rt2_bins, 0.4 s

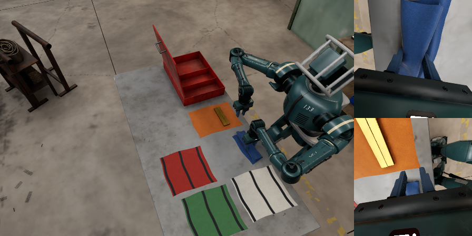R 300 -207 89, 0 0 -100, -100 0 0, 30. L 331 -12 24, -1 -1 -100, 100 -1 -1, 43. Base. Camera 987 610 1319, -19 -59 -78, -94 34 -3

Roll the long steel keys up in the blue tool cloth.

0 128 128 128 128 128 128 186 128 128 127 128 128 128 124 128 128 128
